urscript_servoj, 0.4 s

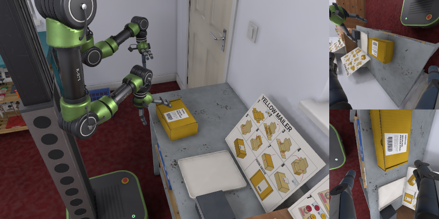R joints -39 -16 112 5 -103 37, 353 -44 159, 52 3 -85, 85 4 52, 126, tips 0 -75 145, 12 74 147, -12 74 147. L joints 29 -2 107 7 -109 -116, 398 280 229, 1 -74 -67, -1 67 -74, 126, tips 0 101 128, 12 -101 130, -12 -102 129. Torso joints 796. Base. Camera 121 -993 977, 21 74 -63, 95 -30 -3
servoj([-0.6770, -0.2855, 1.9632, 0.0892, -1.7934, 0.6380]) # right
rq_move(0) # right
set_thumb([0.000, -0.075, 0.145]) # right
set_index([0.012, 0.074, 0.147]) # right
set_middle([-0.012, 0.074, 0.147]) # right
servoj([0.5121, -0.0433, 1.8713, 0.1292, -1.8965, -2.0302]) # left
rq_move(0) # left
set_thumb([0.000, 0.101, 0.128]) # left
set_index([0.012, -0.101, 0.130]) # left
set_middle([-0.012, -0.102, 0.129]) # left
set_torso([0.796])
set_base([0.000, 0.000, 0.0000])

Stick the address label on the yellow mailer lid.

servoj([-0.6857, -0.3484, 2.0351, 0.0681, -1.7728, 0.6431]) # right
set_thumb([0.000, -0.074, 0.146]) # right
set_index([0.012, 0.073, 0.147]) # right
set_middle([-0.012, 0.074, 0.146]) # right
servoj([0.5114, -0.0425, 1.8699, 0.1287, -1.8951, -2.0301]) # left
set_thumb([0.000, 0.103, 0.126]) # left
set_index([0.012, -0.102, 0.128]) # left
set_middle([-0.012, -0.102, 0.128]) # left
